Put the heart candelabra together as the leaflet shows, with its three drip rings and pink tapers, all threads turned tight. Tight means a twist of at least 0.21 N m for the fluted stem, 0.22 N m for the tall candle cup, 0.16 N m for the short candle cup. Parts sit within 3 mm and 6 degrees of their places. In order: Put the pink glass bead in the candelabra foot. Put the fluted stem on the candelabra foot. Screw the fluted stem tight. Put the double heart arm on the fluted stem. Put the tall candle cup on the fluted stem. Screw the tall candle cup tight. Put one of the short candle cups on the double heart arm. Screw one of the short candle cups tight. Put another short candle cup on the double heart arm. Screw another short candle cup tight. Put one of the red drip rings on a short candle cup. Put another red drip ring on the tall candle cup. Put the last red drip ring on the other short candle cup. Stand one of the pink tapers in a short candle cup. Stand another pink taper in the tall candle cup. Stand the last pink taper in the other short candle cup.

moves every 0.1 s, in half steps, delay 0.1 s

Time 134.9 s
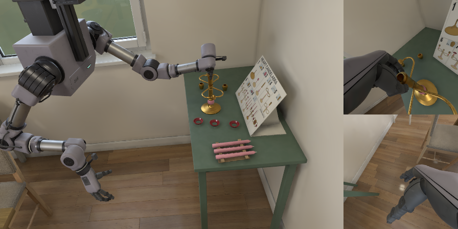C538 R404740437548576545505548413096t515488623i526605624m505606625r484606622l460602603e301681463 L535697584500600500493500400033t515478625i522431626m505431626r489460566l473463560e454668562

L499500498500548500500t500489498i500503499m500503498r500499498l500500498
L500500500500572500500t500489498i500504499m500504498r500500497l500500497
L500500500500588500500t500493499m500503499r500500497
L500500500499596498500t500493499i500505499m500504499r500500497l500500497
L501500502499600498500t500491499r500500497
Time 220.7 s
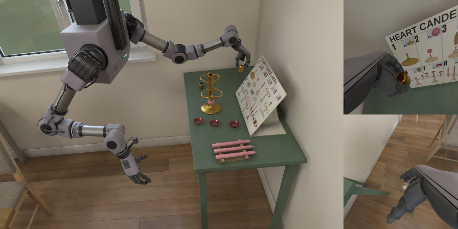C538 R445740456548576545505548413096t515488623i526605624m505606625r484606622l460602603e342681483 L586702612482596481408476469030t515477624i522432625m505433625r488458557l472460551e493671608

L522456468502464506500
L521460470505464504500
L518466469507464503500
L516472473506466501500
L512482478506472501500
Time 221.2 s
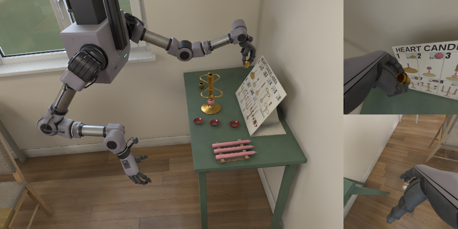C538 R445740456548576545505548413096t515488623i526605624m505606625r484606622l460602603e342681483 L592692604485596477424474440030t515477624i522432625m505433625r488458557l472460551e501661596

L507490486506480501500
L502494492503490501500
hold
L500500500
hold
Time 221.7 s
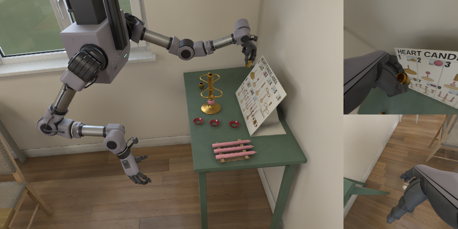C538 R445740456548576545505548413096t515488623i526605624m505606625r484606622l460602603e342681483 L593690601487597478433475430030t515477624i522432625m505433625r488458557l472460551e503657590

B499499500
B493494500
B484486500
B473476500
B463468499
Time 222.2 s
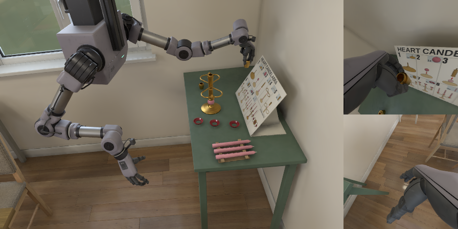C538 R440740454548575545505548413096t515488623i526605624m505606625r484606622l460602603e339681481 L589689599487597478433475430030t515477624i522432625m505433625r488458557l472460551e500657589

B457464499
B454461499
B457463500
B463467500
B471475500
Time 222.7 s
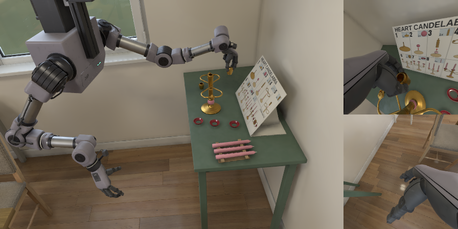C538 R412740440548576544505548413096t515488623i526605624m505606625r484606622l460602603e312681468 L561690584487597478432475431030t515477624i522432625m505433625r488458557l472460551e474657575

B482485499
B493495500
hold
hold
hold
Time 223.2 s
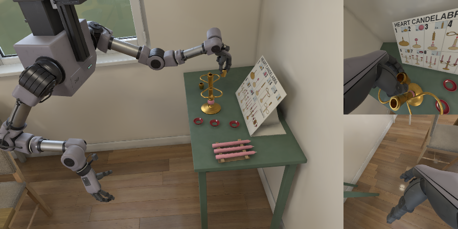C538 R405740436548575545505548413096t515488623i526605624m505606625r484606622l460602603e302681463 L554689581487597478432476430030t515477624i522432625m505433625r488458557l472460551e464657570

hold
hold
hold
L500498493502492499500
L500498486504482499500
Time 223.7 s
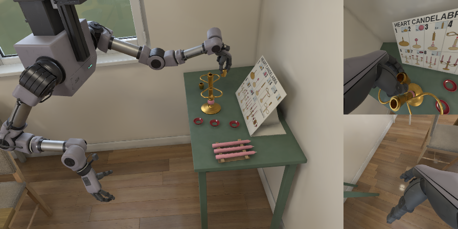C538 R405740436548576544505548413096t515488623i526605624m505606625r484606622l460602603e302681463 L554690581487597478433476430030t515477624i522432625m505433625r488458557l472460551e464657570

L499500477507474500500
L497504471509468499500
L492508467509464499500
L484512465509464499500
L480516463508464502500
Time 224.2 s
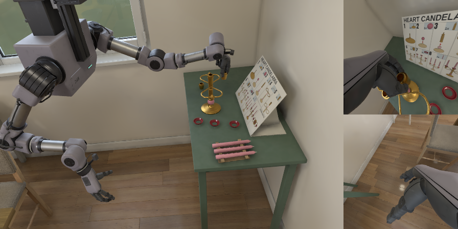C538 R405740436548576544505548413096t515488623i526605624m505606625r484606622l460602603e302681463 L553691574494598482455481413030t515477624i522432625m505433625r488458557l472460551e464655563

L475518462508464502500
L469516460510464501500
L465518458510464501500
L462518458508464502500
L458514458510464501500
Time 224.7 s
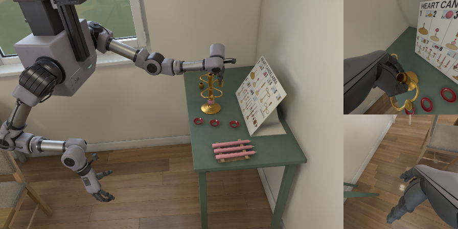C538 R405740436548576544505548413096t515488623i526605624m505606625r484606622l460602603e302681463 L545696563498599489487489402030t515477624i522432625m505433625r488458557l472460551e462655553

L456510459513464501500
L457510461513466501500
L465506468510472501500
L473502477508480502500
L485500488504490502500
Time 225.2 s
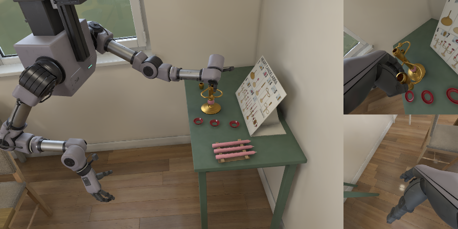C538 R405740436548576544505548413096t515488623i526605624m505606625r484606622l460602603e302681463 L535698554500600499516499401030t515477624i522432625m505433625r488458557l472460551e459654544

hold
hold
L500500500500500500500
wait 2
L500504500
L500508500
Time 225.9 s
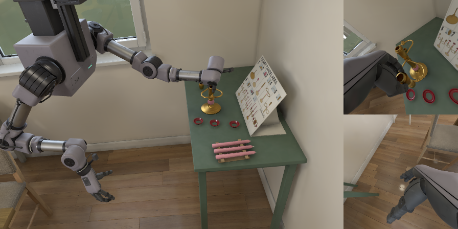C538 R405740436548576544505548413096t515488623i526605624m505606625r484606622l460602603e302681463 L534698553500600500519500402030t515477624i522432625m505433625r488458557l472460551e459654543

L500510500
L502510499
L502510499497500499500
L500510500
L501510502500500500500t500487498i500507499r500499499
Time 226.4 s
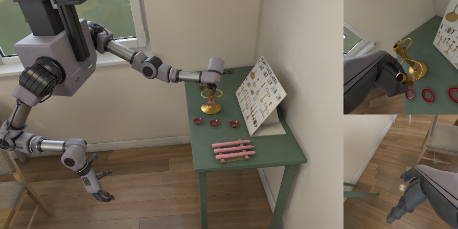C538 R405740436548576544505548413096t515488623i526605624m505606625r484606622l460602603e302681463 L534701553500600499519499402030t515477624i522432625m505433625r488458557l472460551e459654543

L501510502
hold
L500502500
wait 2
Lt501492498i500504499m500504499
Lt500499500i500501500m500501500
Lt500501500i500499500m500499500
hold
Lt500501500i500499500m500499500
Li500499500m500499500
Lt500504500i500496500m500496500
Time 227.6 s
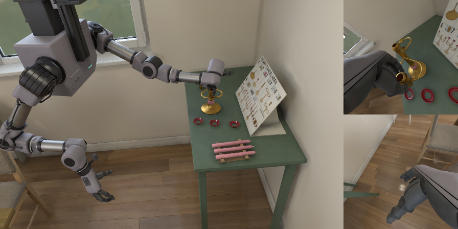C538 R405740436548576544505548413096t515488623i526605624m505606625r484606622l460602603e302681463 L534703553500600499519499402033t514479625i523430626m505431625r488457556l472460551e459654543

Li501495500m500494500r500502504l500501503
Lt500502500r500501505l500501504
Lr500501505l500501504
Lr500501505l500501505
Lr500501505
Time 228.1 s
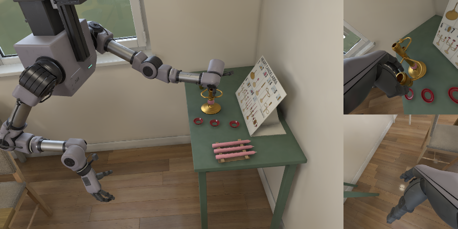C538 R405740436548576544505548413096t515488623i526605624m505606625r484606622l460602603e302681463 L534703553500600499519499402042t514482625i523425626m505425625r488458561l473461555e459654543

L499500498r500501504l500501503
L499500498502500499500
L499500498
hold
hold
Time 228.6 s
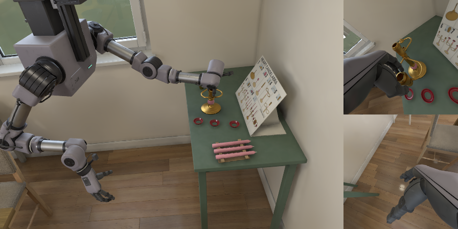C538 R405740436548576544505548413096t515488623i526605624m505606625r484606622l460602603e302681463 L534703553500600500519500402042t514482625i523425626m505425625r489460566l473462559e459654543

L500500500500502500500t501498500i500502500m500501500
L500500500500504500500t501495500i500505500m500505500
L500500500500506500500t500494500i499506500
L500500500500508500500t500495500i499506500m500505500
L500502500500514500500t500499500i499506500m500505500
L500500500500520500500t500501500i500501500m500505500
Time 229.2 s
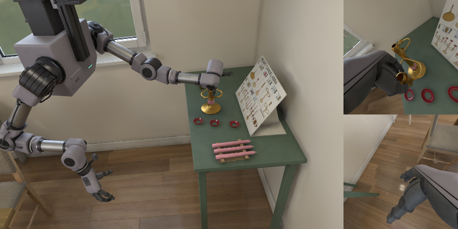C538 R405740436548576544505548413096t515488623i526605624m505606625r484606622l460602603e302681463 L534703553500600500515500401033t515477625i523430626m505430625r489460566l473462559e457656543

L499500498500532500500t500496499i500503499m500501499
L499500498500548500500t500490498i500504499m500501499r500500499l500500499
L502502499500568500500t500486497i499507498m500503498r500500497l500500497
L500502500500584500500m500505498
L500500500499594498500i499508498r500500497
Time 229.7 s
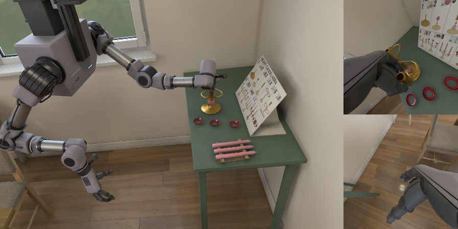C538 R405740436548576544505548413096t515488623i526605624m505606625r484606622l460602603e302681463 L534703553500600500477500403030t515476624i522431626m505431625r489460564l473462558e449669544

L500500500499594498500t502489498r500500497l500500498
L500500500500596500500l500500498
L500500500500594500500r500500497l500500498
L500500500500594500500l500499498
L500500500500594500500r500499497l500499498
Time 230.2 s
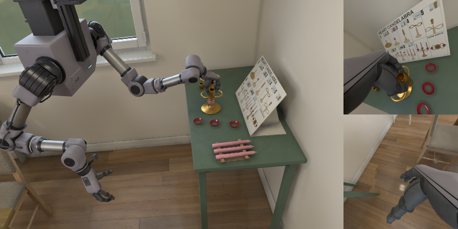C538 R405740436548576545505548413096t515488623i526605624m505606625r484606622l460602603e302681463 L534703553500600500410500456030t515476624i522431626m505431625r489460560l473462554e436684551

L500500500500596500500
L500500500499594498500
L500500500498594501500r500499499l500499499
L500500500498594501500
L500500500498594501500
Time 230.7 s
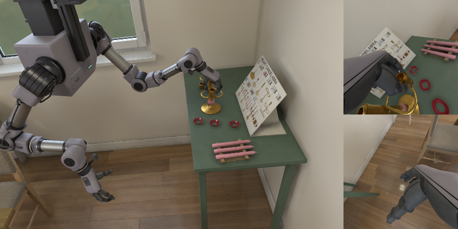C538 R405740436548575545505548413096t515488623i526605624m505606625r484606622l460602603e302681463 L534703553500600501409500541030t515476624i522431625m505431625r488458557l473461552e438686568

L500500500498596501500
L500500500499594503500
L500500500499594503500
L500500500498594501500
L500498500498588501500
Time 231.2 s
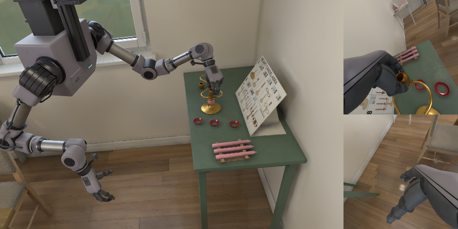C538 R405740436548575545505548413096t515488623i526605624m505606625r484606622l460602603e302681463 L534703553500600501474499597030t515476624i522432625m505432625r488458556l472461552e452673577

L500498500498556501500
L500498500500520500500t500488497m500504499r500499499l500499499
hold
hold
L500500500500498500500t500491498i500505499m500503499
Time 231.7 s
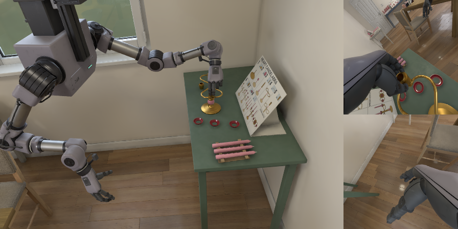C538 R405740436548576544505548413096t515488623i526605624m505606625r484606622l460602603e302681463 L534703553500600500516500599030t515476624i522432625m505432625r488457556l472460551e461661574

L500500500500496500500t500497500i500502500m500501500
L500498500500488500500t501500500i500499500m500499500
L500500500500474500500t501501500
L501500502500442500500i500499500m500499500
L500502500500410500500t500501500i500499500m500499500
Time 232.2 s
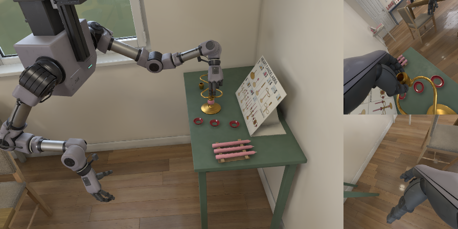C538 R405740436548576544505548413096t515488623i526605624m505606625r484606622l460602603e302681463 L534703553500600500505500600033t515478625i523430626m505431625r488457555l472460551e459665575

L497502499500394500500t500503500i500497500m500497500
L499502498500394500500t500504500i501495500m500495500r500502503l500501503
L502500499499392498500t500503500r500501505l500501504
L502500499501392497500t500501500i500498500r500501505l500501504
L499502498502394499500r500501506l500501504
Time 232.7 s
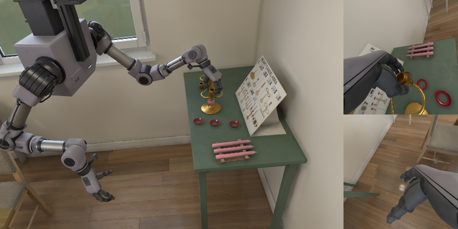C538 R405740436548576544505548413096t515488623i526605624m505606625r484606622l460602603e302681463 L534703553500600500423500564041t515481625i523425626m505426625r488458558l472461553e442683574

L499502498500390500500r500501505l500501504
L499500498503392501500r500501504l500501504
L499500498503392501500
L501500497503394501500
L502500499503394501500r500500501
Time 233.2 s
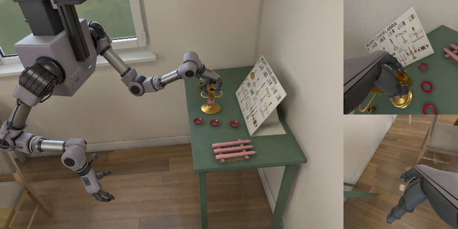C538 R405740436548576544505548413096t515488623i526605624m505606625r484606622l460602603e302681463 L533703553500600499405499470042t515482625i523425626m505425625r489460565l473462559e435685554

L502500499503392501500
L501500497503390501500
L501498497503390501500
L502498499502400503500
L501496502502436503500
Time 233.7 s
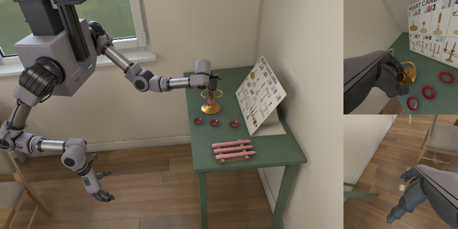C538 R405740436548576544505548413096t515488623i526605624m505606625r484606622l460602603e302681463 L534703552501600499474499403042t515482625i523425626m505425625r489460566l473462559e448670544

hold
L496502501
hold
Lt500498500i500503500m500501500
L502500499500502500500t500495500i499506500m500505500
